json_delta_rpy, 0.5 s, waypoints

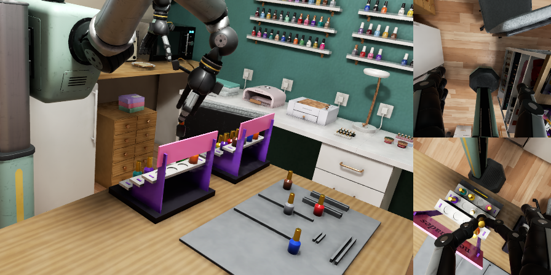R 200 -433 1090, -20 29 -94, 83 56 0, 8, tips 0 -15 144, 23 78 145, 0 11 147, -23 77 145. L 588 76 1156, -1 1 -100, 0 -100 -1, 126, tips 0 76 145, 23 -74 147, 0 -74 147, -23 -74 147. Base. Camera -565 -1061 1397, 77 54 -34, 61 -78 14

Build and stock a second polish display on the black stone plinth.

{"right": {"position": {"x": -3.0, "y": 4.2, "z": 2.5}, "rotation": {"roll": -0.3, "pitch": -0.2, "yaw": 0.0}, "grip": 0.00, "thumb": {"thumb_x": 0.0, "thumb_y": 11.9, "thumb_z": -5.2}, "index": {"index_x": 0.0, "index_y": 0.1, "index_z": -0.1}, "middle": {"middle_x": 0.0, "middle_y": -19.0, "middle_z": -8.9}, "ring": {"ring_x": 0.0, "ring_y": 0.1, "ring_z": -0.1}}, "left": {"position": {"x": -3.8, "y": 4.6, "z": 1.7}, "rotation": {"roll": -0.3, "pitch": -0.2, "yaw": 0.0}}, "base": {"forward": -30.6, "left": 31.6, "turn_left": 0.1}}
